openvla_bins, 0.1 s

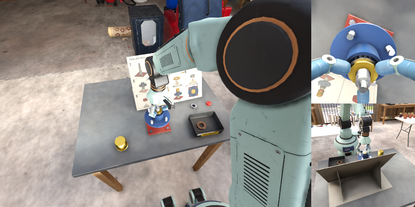R 9 31 657, 0 63 77, -100 6 -6, 39, tips 0 -28 133, 23 14 133, -24 14 132. Base. Camera 650, 0 -64 -77

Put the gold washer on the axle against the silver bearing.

128 128 128 128 128 128 93 128 127 129 129 129 129 127 129 129 128 128 128
